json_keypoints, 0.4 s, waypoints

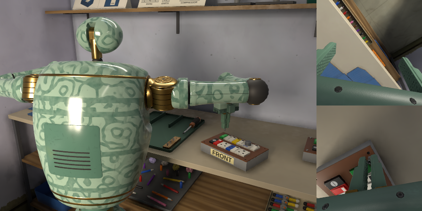R 444 -474 86, 0 0 -100, 57 -82 0, 8. L 438 351 126, -1 0 -100, -37 93 0, 110. Base. Camera -817 -398 595, 93 18 -31, 18 -98 -2
{"right": {"points": [444.4, -473.5, 206.2, 436.5, -462.1, 86.2, 452.4, -484.9, 86.2]}, "left": {"points": [438.1, 351.2, 245.7, 413.4, 411.3, 125.7, 461.6, 290.5, 125.7]}, "base": [0.0, 0.0, 0.000]}

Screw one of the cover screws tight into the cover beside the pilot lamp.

{"right": {"points": [445.9, -471.1, 199.1, 440.3, -462.9, 79.1, 451.7, -479.3, 79.1]}, "left": {"points": [438.1, 351.4, 245.6, 413.3, 411.4, 125.6, 461.5, 290.6, 125.7]}, "base": [0.0, 0.1, 0.000]}
